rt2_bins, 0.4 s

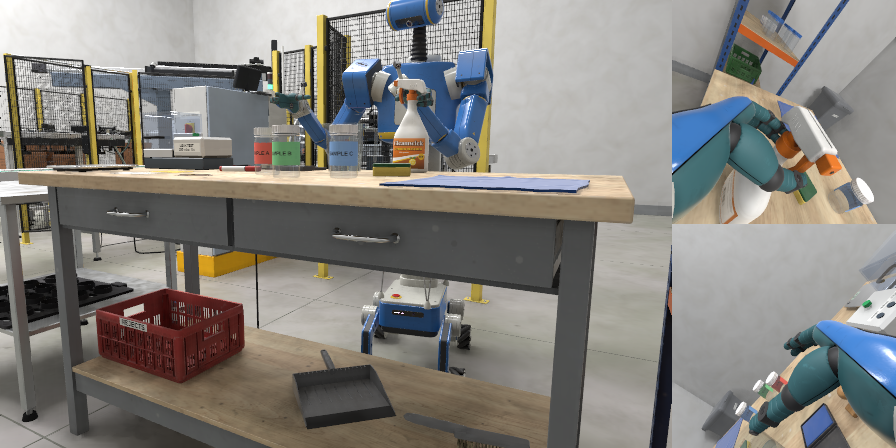R 420 -389 1134, 72 70 4, 70 -72 -2, 96, tips 15 -12 123, 21 106 124, 4 106 125. L 594 60 1094, 94 -20 -29, -17 -98 15, 51, tips 13 -11 124, 21 -76 126, 3 -77 126. Base. Camera 2014 304 944, -94 -31 -15, -32 95 0

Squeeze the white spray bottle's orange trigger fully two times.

0 128 128 128 128 128 128 0 128 128 128 128 128 128 128 128 128 127 123 128 128 128 128 66 129 137 128 128 114 127 129 115 128 128 128 128
